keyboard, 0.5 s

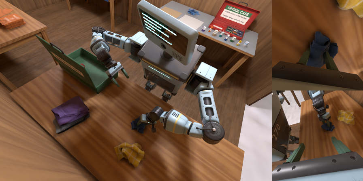R -14 692 571, 64 64 -43, -58 3 -81, 91. L 145 919 353, -31 95 0, -95 -31 2, 46. Base. Camera 941, 9 81 58, 99 -11 0

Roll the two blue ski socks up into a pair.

L> a7 f1 i1 j7 x16
